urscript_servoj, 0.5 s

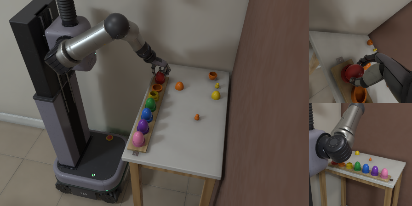R joints 127 -4 49 114 -117 -42 114, 414 128 877, 0 0 -100, 94 34 0, 38, tips 12 13 104, 20 64 105, 6 65 105, -8 36 47. Torso joints 739. Base. Camera 646 -999 1796, -16 70 -70, 97 23 0
servoj([2.2237, -0.0691, 0.8499, 1.9979, -2.0474, -0.7416, 1.9933])
rq_move(133)
set_thumb([0.012, 0.013, 0.104])
set_index([0.020, 0.064, 0.105])
set_middle([0.006, 0.065, 0.105])
set_ring([-0.008, 0.036, 0.047])
set_torso([0.739])
set_base([0.000, 0.000, 0.0000])

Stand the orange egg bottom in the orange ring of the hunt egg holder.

servoj([2.3591, -0.0103, 0.9134, 2.0185, -1.8365, -0.7241, 1.8257])
rq_move(82)
set_thumb([0.013, 0.005, 0.104])
set_index([0.020, 0.073, 0.105])
set_middle([0.006, 0.073, 0.105])
set_ring([-0.008, 0.034, 0.055])
set_base([0.000, 0.000, -0.0001])
